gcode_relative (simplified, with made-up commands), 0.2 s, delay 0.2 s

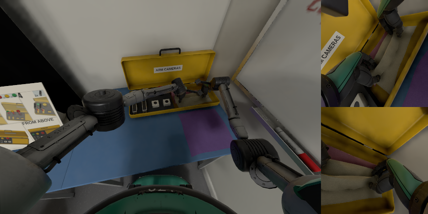R 649 -293 785, 1 0 -100, 99 -15 1, 27, tips 15 26 124, 21 67 125, 4 68 125, -13 69 122, -28 71 109. L 607 -135 785, 2 0 -100, -94 34 -2, 26, tips 15 -26 124, 21 -67 126, 4 -68 125, -12 -68 121, -28 -70 109. Base. Head 0 46. Camera 123 0 1313, 62 0 -79, 0 -100 0

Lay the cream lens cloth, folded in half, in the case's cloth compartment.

T1 G91 G1 X-0.9 Y-0.3 Z0.4 A0.0 B0.0 C0.0 S42.8
T1 M100 (thumb) -0.1 -5.1 0.0
T1 M100 (index) 0.0 5.3 0.0
T1 M100 (middle) 0.0 5.3 0.0
T1 M100 (ring) 0.0 4.4 0.0
T1 M100 (little) 0.0 4.4 0.0
T2 G91 G1 X-0.7 Y-0.5 Z0.1 A0.0 B0.0 C0.0 S40.5
T2 M100 (thumb) -0.1 4.6 0.0
T2 M100 (index) 0.0 -3.8 0.0
T2 M100 (middle) -0.1 -1.2 0.0
T2 M100 (ring) 0.0 -3.8 0.0
T2 M100 (little) 0.0 -3.8 0.0
